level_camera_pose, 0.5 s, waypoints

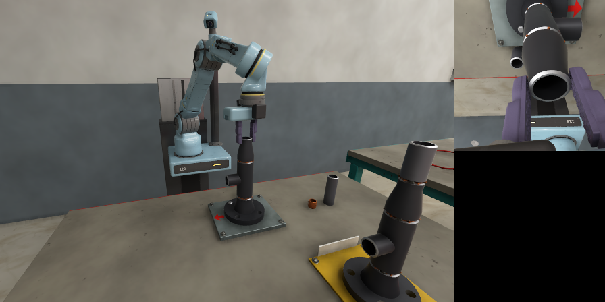R 68 149 560, 0 100 -1, -89 -1 -46, 33. Base. Camera 406, 0 32 95, 100 0 0
R517537390500600499411499454033 B500500500

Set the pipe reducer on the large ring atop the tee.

R518535391500600499411500454046
